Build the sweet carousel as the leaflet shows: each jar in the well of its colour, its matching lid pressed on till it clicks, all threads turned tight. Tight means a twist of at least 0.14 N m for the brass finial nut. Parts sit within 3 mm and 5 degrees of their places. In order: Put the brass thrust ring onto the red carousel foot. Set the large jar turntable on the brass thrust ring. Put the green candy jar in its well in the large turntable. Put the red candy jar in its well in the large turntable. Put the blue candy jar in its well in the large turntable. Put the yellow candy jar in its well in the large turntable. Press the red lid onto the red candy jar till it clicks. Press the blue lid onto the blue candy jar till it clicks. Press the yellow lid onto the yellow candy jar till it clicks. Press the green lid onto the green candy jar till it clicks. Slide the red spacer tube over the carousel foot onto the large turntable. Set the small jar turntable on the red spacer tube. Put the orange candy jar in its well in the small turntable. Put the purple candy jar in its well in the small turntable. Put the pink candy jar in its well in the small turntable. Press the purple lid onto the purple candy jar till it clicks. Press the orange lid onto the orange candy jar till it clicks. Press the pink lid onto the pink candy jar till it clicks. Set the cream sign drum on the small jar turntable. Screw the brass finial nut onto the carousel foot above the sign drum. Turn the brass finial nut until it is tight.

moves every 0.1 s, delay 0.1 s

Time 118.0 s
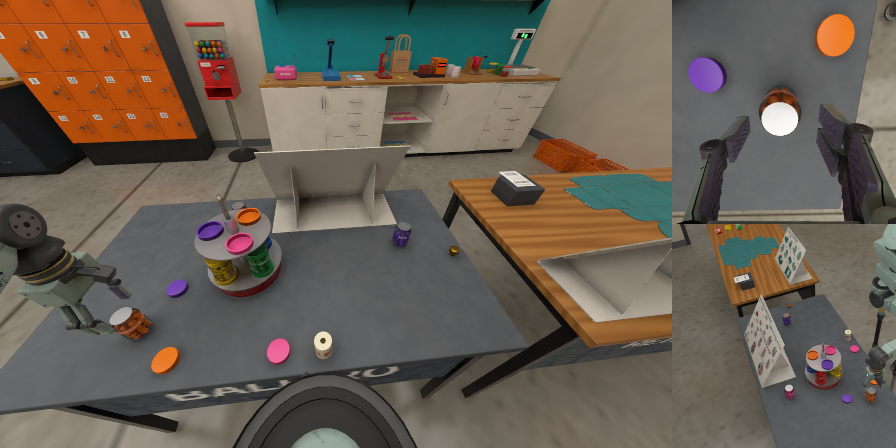C542 R377618307501600500509500400070e412569225

R498525503
R499527502
R500522501
R500517500500500501460
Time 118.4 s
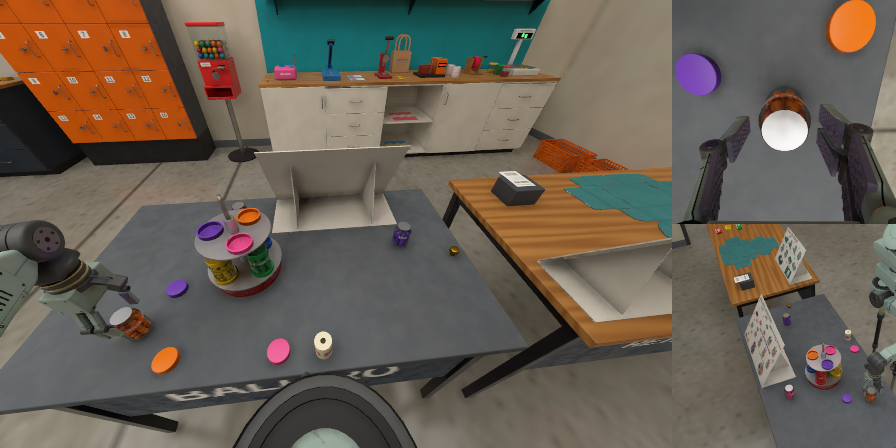C542 R376629308500600500509500400070e412573225

R500509500500500501460
R500504499500500500460
R500501500500500500460
R500500500500500500460
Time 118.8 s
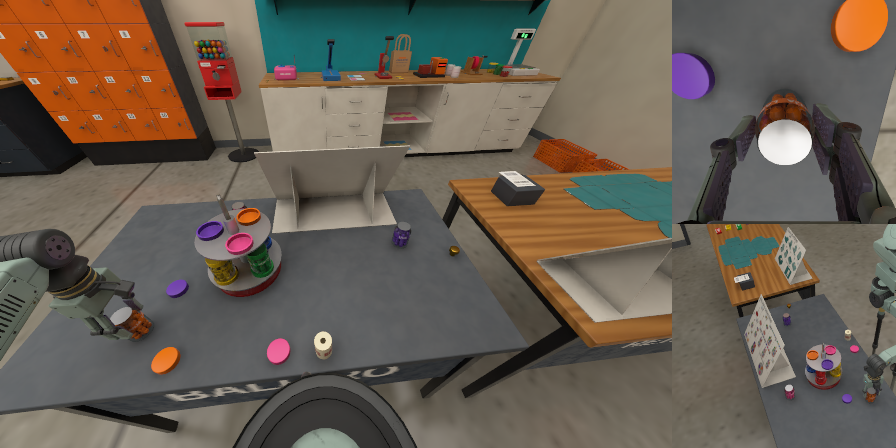C542 R376632308500600500509500400055e412576225

R500500500500500500490
R500500500500500500490
R500500500500500500490
R500498501
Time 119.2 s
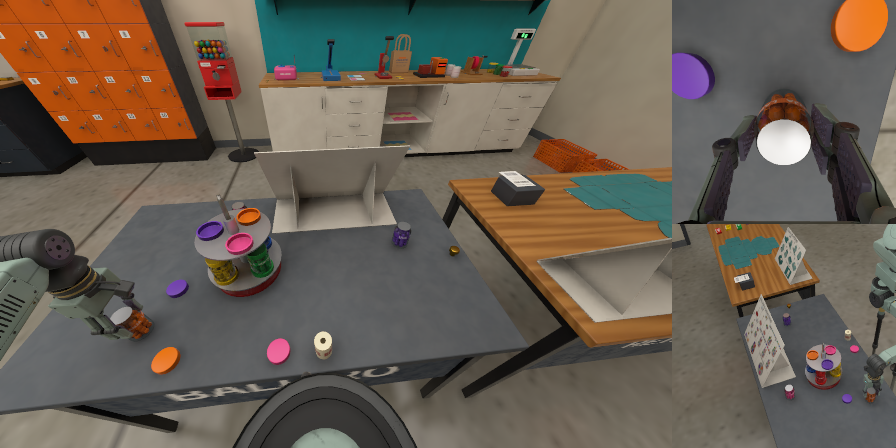C542 R376632308500600500509500400055e412576225

R501486504500499500500
R503471509500498500500
R508462521500496500500
R512462533500494500500
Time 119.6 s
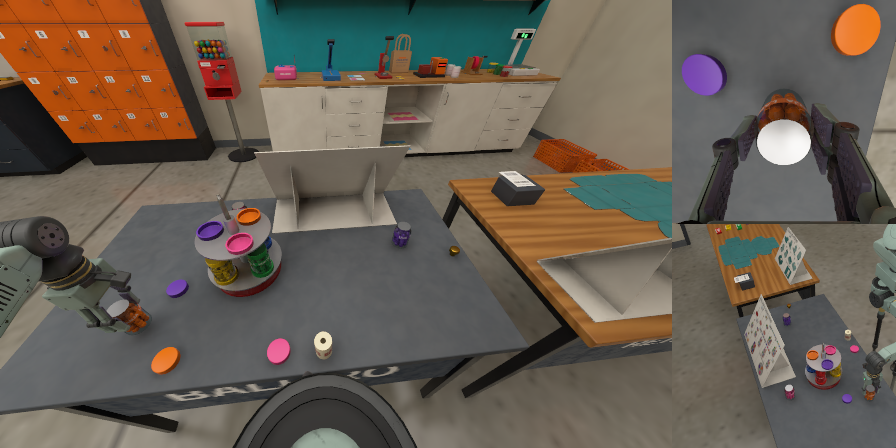C542 R377624311500600500511500401055e411573226

R514464541500492500500
R514466543500491500500
R515469543500491500500
R515469544501492500500
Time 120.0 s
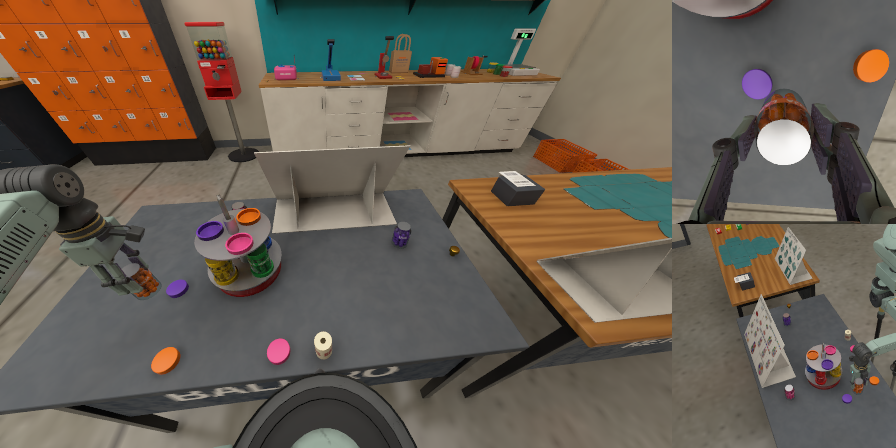C542 R383610327500600500522500402055e411565240

R515469544501492501500
R515470543500492501500
R516471544500491500500
R516471545500491500500
